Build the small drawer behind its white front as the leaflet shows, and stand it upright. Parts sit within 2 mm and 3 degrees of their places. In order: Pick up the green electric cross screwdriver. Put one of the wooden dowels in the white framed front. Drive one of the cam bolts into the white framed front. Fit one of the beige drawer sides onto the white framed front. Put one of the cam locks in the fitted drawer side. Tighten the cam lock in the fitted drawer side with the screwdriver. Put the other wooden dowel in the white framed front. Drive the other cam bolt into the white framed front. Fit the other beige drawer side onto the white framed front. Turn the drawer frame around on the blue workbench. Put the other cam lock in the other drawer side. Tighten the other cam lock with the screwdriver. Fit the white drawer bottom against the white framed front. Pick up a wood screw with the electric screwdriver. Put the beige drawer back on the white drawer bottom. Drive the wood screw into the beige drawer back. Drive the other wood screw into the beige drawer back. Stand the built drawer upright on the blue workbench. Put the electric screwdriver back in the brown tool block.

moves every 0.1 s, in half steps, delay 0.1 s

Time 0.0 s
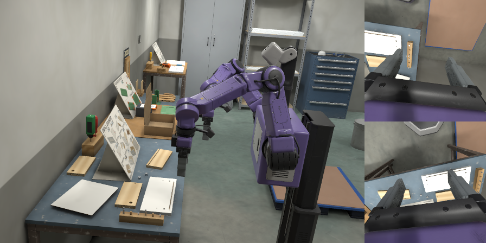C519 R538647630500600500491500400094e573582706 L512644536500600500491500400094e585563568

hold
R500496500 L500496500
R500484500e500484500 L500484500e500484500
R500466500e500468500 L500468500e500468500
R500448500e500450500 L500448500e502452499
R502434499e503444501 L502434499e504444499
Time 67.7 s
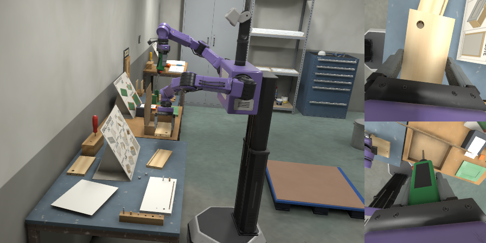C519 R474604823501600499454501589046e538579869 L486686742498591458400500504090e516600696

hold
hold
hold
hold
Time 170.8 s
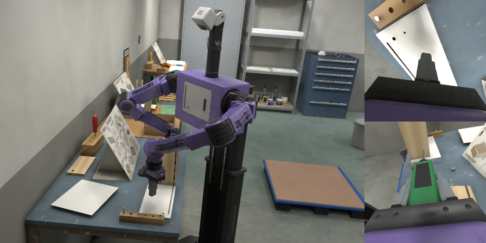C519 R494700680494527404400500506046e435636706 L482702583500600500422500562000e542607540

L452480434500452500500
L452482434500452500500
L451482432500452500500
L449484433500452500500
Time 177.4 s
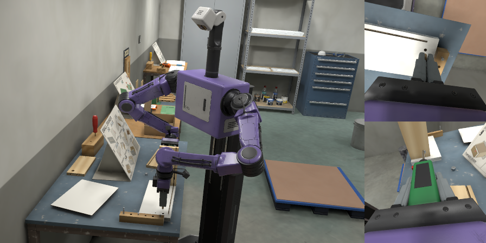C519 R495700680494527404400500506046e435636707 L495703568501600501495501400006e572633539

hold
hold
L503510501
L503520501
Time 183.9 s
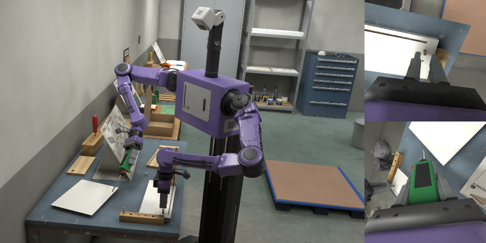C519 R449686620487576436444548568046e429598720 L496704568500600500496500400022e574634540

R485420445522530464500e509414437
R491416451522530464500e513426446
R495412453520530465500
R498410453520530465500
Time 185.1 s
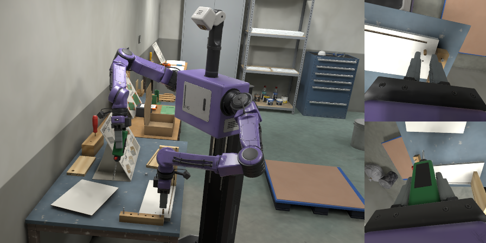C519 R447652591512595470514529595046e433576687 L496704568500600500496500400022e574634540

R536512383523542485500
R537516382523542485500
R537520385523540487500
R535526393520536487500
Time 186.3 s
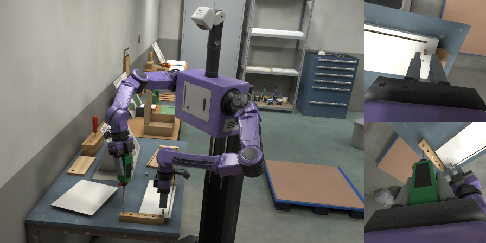C519 R458662558520597487554500584046e455593647 L496704568500600500496500400022e574634540

R498504501
R499510503
R499516503
R501516502
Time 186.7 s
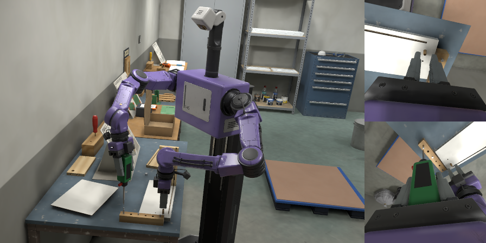C519 R458663558519597487554500584046e455593647 L496704568500600500496500400022e574634540

R501512502
hold
hold
hold
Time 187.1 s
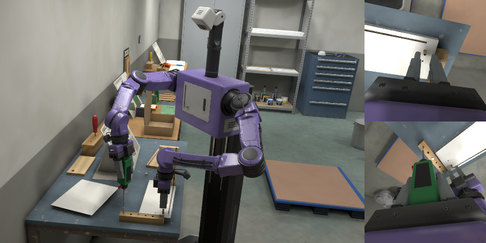C519 R458666558519597487554501584046e455594646 L496704568500600500496500400022e574634540

hold
hold
hold
R501496502
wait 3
R502500499
R502502499
R502506499
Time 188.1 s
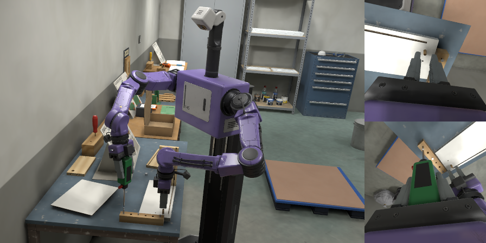C519 R458666558519597487554501584046e455594647 L496704568500600500496500400022e574634540

R501506502
R501506502
R501508502
hold
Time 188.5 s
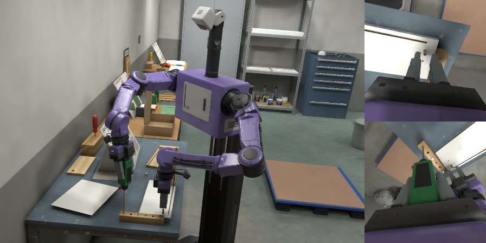C519 R458667558519597487554501584046e455595646 L496704568500600500496500400022e574634540

hold
hold
hold
hold
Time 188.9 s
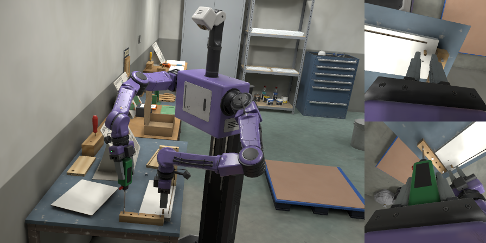C519 R458667558520597487554501584046e455595646 L496704568500600500496500400022e574634540

R498502501
R500494500
R500484500
R500472500
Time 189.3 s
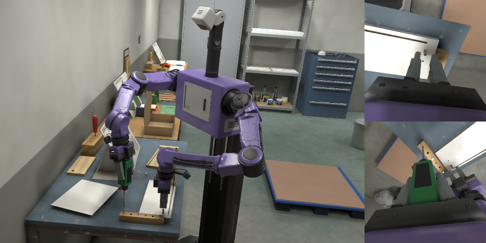C519 R458667558519597487554501584046e455595646 L496704568500600500496500400022e574634540

R500460500
R501450502
R501446502
R501458502
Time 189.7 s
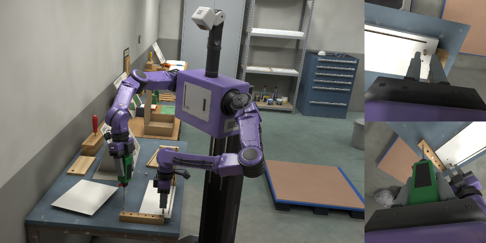C519 R458662558519597487554500584046e455592647 L496704568500600500496500400022e574634540

hold
R500490500
hold
hold
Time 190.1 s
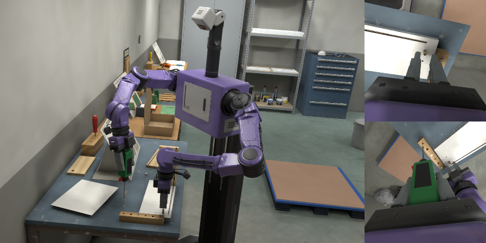C519 R458657558519597487554500584046e455590647 L496704568500600500496500400022e574634540

hold
L504458481
L510418460
L512380442
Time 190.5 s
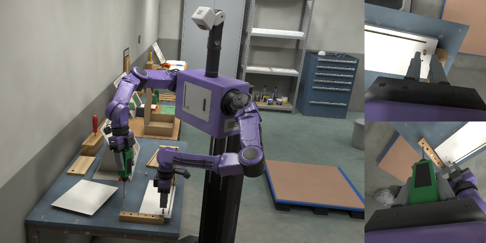C519 R458657558519597487554500584046e455590647 L496701567500600500496500400022e574633540

L514372438e532442479
L514370438
L513370436
L513368436
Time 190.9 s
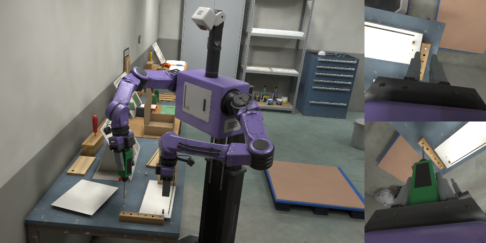C519 R458657558519597487554500584046e455590647 L498681557499600500496500400022e579624536

L513368436
L514368438
R505494504500498500500 L514368438
R532474512501484502500 L516370437
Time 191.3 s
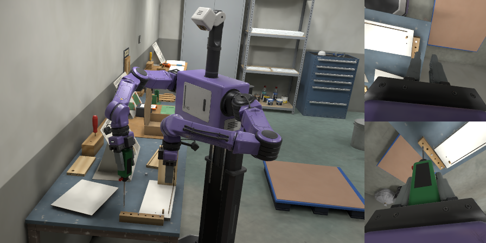C519 R458657558519597487554500584046e455590647 L500660546499600500496500400022e583614534

R563452523501470502500 L514370438
R593444532501456502500 L516370437
R607456540502452499500e507450510 L514370438
R610484540502448499500 L516370437
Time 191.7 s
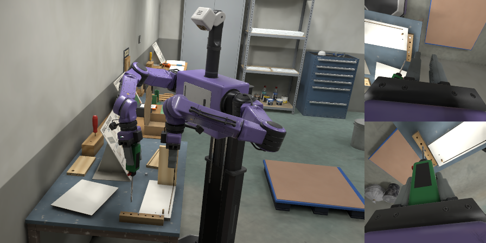C519 R468651561520598491539501592046e455585649 L503639536499600500496500400022e584605533

R607510540502450499500 L514376441
R595538536502454499500 L508410457
R582556530501462497500
R555568521501474497500
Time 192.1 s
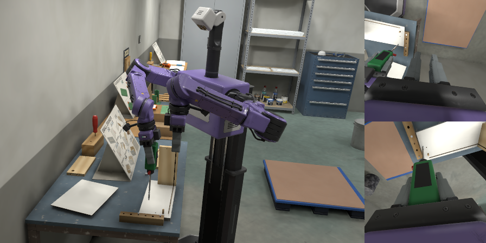C519 R485653567522597497513500599046e456581649 L505621527499600500496500400022e583597533

R529566512 L500498500
R508548504
hold
hold
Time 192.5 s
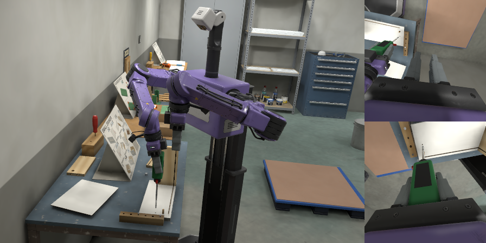C519 R490663569523597500504499600046e456586647 L504620527500600500496500400022e583596534

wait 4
R500498500
hold
hold
R501504502
R502510499
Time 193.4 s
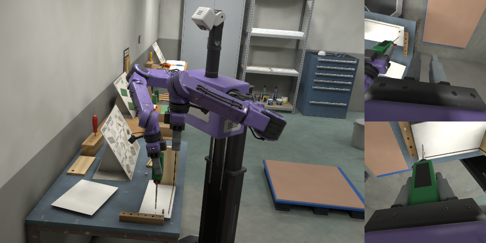C519 R490664569523597499505500600046e456587647 L505620527500600500496500400022e583596534

R502516499
R501518497
hold
R500506500
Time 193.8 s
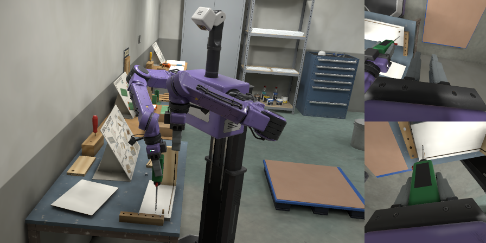C519 R490666568523597499505499600046e457588646 L504620527500600500496500400022e583596534

hold
R501498502
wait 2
R500500500
R500502500
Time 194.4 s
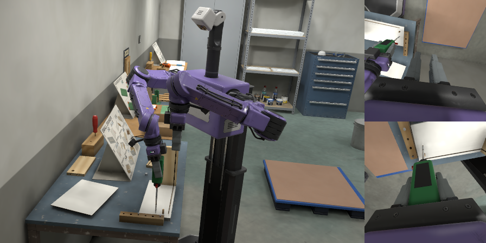C519 R490667568523597499505500600046e457589646 L505620527500600500496500400022e583596534

R500504500
R500504500
hold
hold
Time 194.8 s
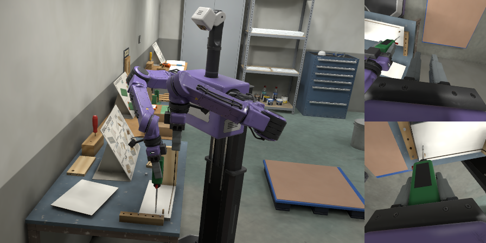C519 R490668568523597499505500600046e457589646 L504620527500600500496500400022e583596534

hold
R501502502
R501504502
R499508503
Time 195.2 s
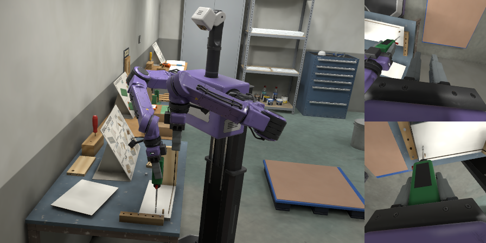C519 R490668568523597499505500600046e457589646 L505620527500600500496500400022e583596534

R498508501
R498512501
R500516500
hold
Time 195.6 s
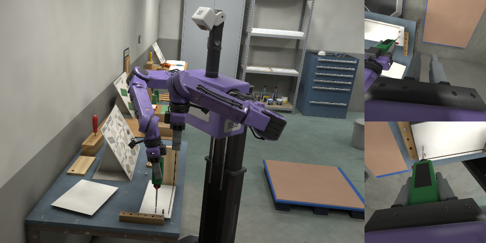C519 R490669568523597499505500600046e457590646 L505620527500600500496500400022e583596534

R500518500
R500518500
R500520500
R500520500
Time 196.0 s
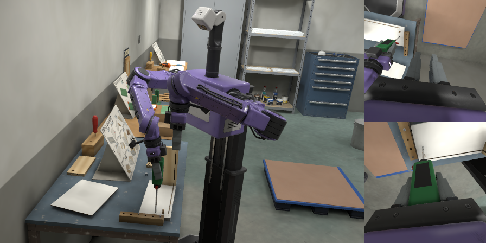C519 R490669568523597499504500600046e457590646 L505620527500600500496500400022e583596534

R500520500
R500520500
R500520500
R499522498
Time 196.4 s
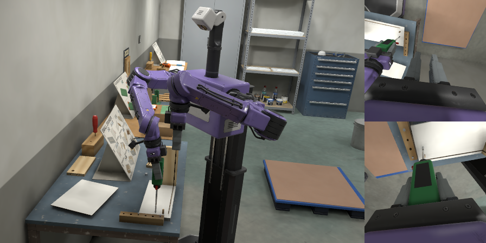C519 R490669569523597499504500600046e457590646 L505620527500600500496500400022e583596534

hold
R499522498
R500522500
R500524500 L498502497502500499500
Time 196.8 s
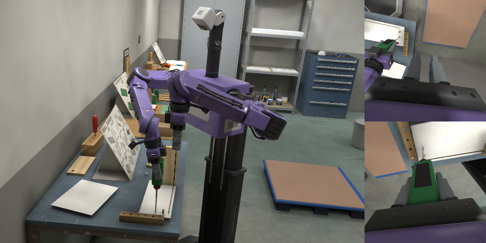C519 R490670568523597500504500600046e457590645 L505620527500600500496500400022e583596534

hold
hold
R499522498
hold
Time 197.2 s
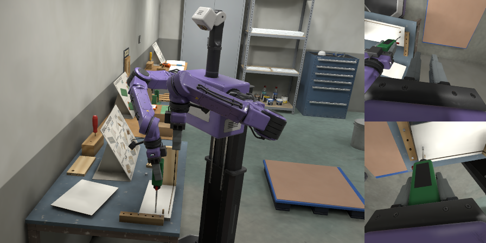C519 R490670569523597499504500600046e457591645 L505620527500600500496500400022e582596533

hold
hold
hold
hold
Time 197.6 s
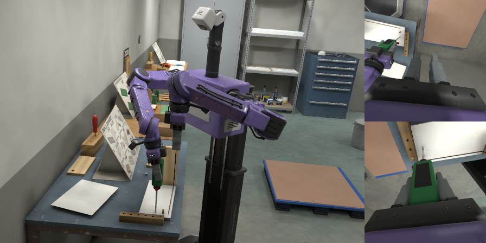C519 R490671569523597500503500600046e457591645 L505620527500600500496500400022e582596533

hold
hold
hold
R500520500
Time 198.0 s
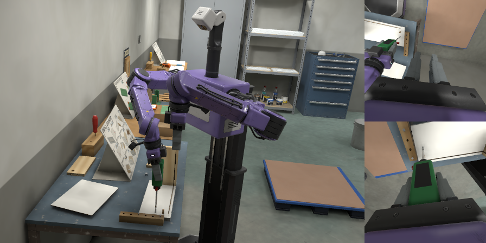C519 R490671569523597500503500600046e457591645 L505620527500600500496500400022e582595533

R499522498
R499524498
R499526498
hold
R499528498
hold
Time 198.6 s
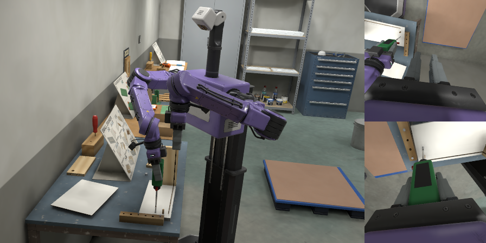C519 R490671569523597500502500600046e457591645 L505619528500600500496500400022e582595533

hold
hold
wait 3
R499500498
R499470498
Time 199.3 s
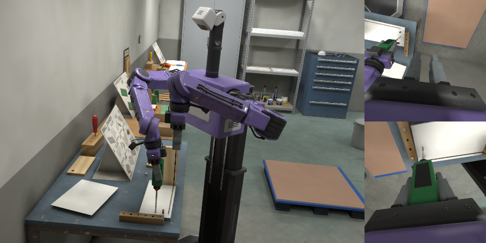C519 R490671569523597500502500600046e457591645 L505619528500600500496500400022e582596533

R499436498
R500402500
R501374502
R502360503
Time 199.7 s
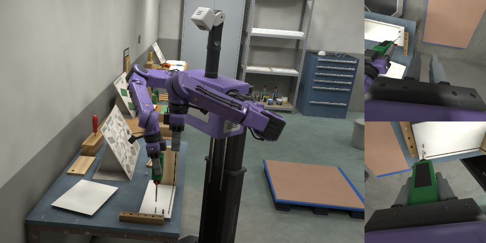C519 R490661568523597499505500600046e456587647 L504620526500600501496501400022e582596533

R501354502
R500352500
R499352498
R500358500
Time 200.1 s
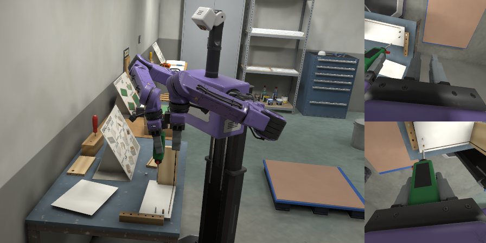C519 R490638568523597499505500600046e458576650 L505620527500600500496500400022e582595533

R503396501
hold
hold
R500496500
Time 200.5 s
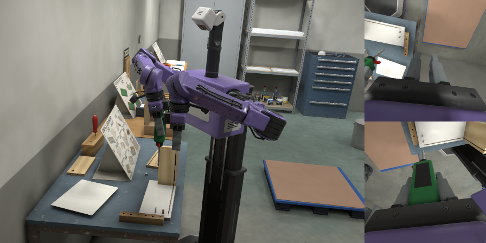C519 R490622568523597499505500600046e462569651 L505620527500600500496500400022e582595533

hold
L498500501
B500500499
B500500494
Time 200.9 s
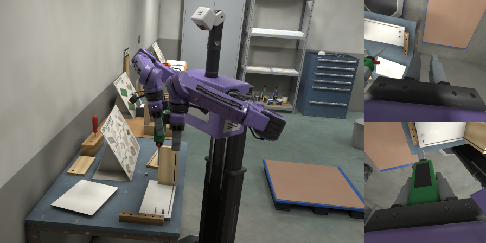C519 R490622568523597499505500600046e462569651 L504620527500600500496500400022e582595533

B500500487
B499500480
R497498502 B499500473
B500500466
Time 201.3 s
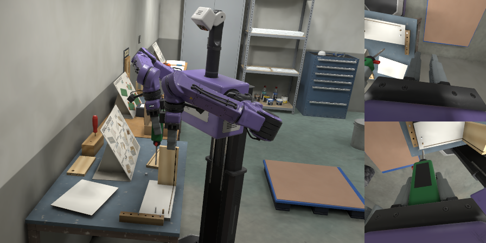C519 R487622570523597499508499600046e461569654 L499620528500600500492500400022e578595533

L499498503 B500500458
R497498502 L497500502 B500500453
L497500502 B499500447
B500500441
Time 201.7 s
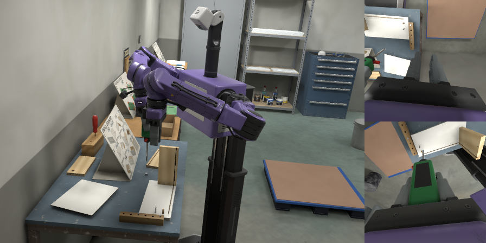C519 R476622579523597496520500598046e461569663 L483620535500600500480500402022e564595530

R499498503 B499500436
B500500431
B499500427
L499500503 B499500422
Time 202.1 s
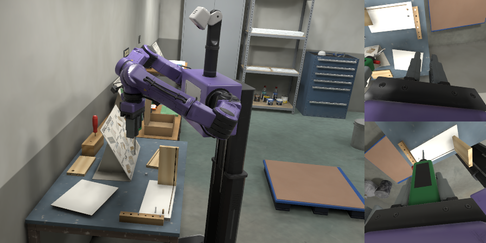C519 R461622593522597492537500593046e462569679 L461620550500600500463500407022e541595530

R499498503 B499500418
B499500414
B499500412
L499498503 B499500410
